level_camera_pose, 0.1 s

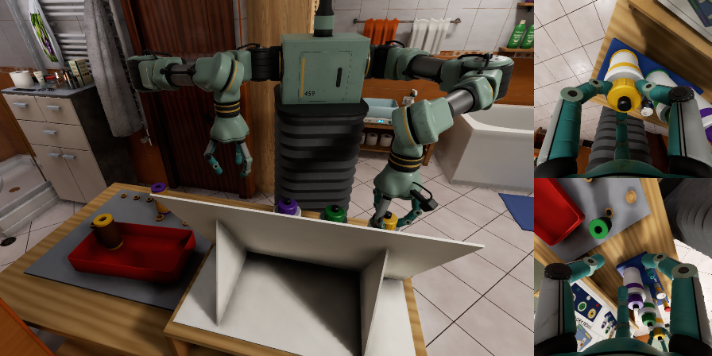R -96 377 625, 0 100 0, 96 0 27, 61, tips 0 -38 146, 34 20 147, -34 19 147. L 274 439 477, 1 100 0, -74 1 -68, 38, tips 0 28 145, 21 -12 144, -23 -16 145. Base. Camera 626, -1 55 83, 100 2 0
R476594406500600500596500527061t500500500i500500500m500500500 L569610369501600500426501432038t500500500i500500500m500500500 B500500500

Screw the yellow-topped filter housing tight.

R476594406500600500596500527062i500499500 L568610370500600500400500493024t500467482i464521472m539526469
